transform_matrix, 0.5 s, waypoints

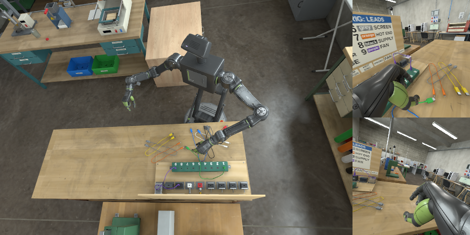R 501 -381 223, 42 45 -79, 88 0 47, 21, tips 14 22 124, 15 72 125, 6 43 74, -10 40 66, -21 39 59. L 526 206 147, 10 -58 -81, -98 10 -19, 24, tips 15 -19 124, 15 -72 125, 6 -44 74, -10 -40 66, -21 -39 59. Base. Camera 846 471 1492, -31 -34 -89, -51 85 -15
right matrix: -0.207 0.884 0.419 0.501 0.893 -0.005 0.450 -0.381 0.399 0.468 -0.789 0.223; gripper: 0.021; thumb: 0.014 0.022 0.124; index: 0.015 0.072 0.125; middle: 0.006 0.043 0.074; ring: -0.010 0.040 0.066; little: -0.021 0.039 0.059
left matrix: -0.190 -0.977 0.096 0.526 -0.805 0.099 -0.584 0.206 0.561 -0.188 -0.806 0.147; gripper: 0.024; thumb: 0.015 -0.019 0.124; index: 0.015 -0.072 0.125; middle: 0.006 -0.044 0.074; ring: -0.010 -0.040 0.066; little: -0.021 -0.039 0.059
base: 0.000 0.000 0.000

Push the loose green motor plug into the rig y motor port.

right matrix: -0.207 0.884 0.420 0.501 0.893 -0.004 0.450 -0.381 0.399 0.468 -0.789 0.223; gripper: 0.020; thumb: 0.014 0.021 0.124; little: -0.022 0.039 0.060
left matrix: -0.124 -0.988 -0.088 0.535 -0.762 0.151 -0.630 0.150 0.636 -0.011 -0.771 0.055; gripper: 0.021; thumb: 0.015 -0.021 0.124; middle: 0.006 -0.044 0.073
base: 0.000 0.000 -0.001
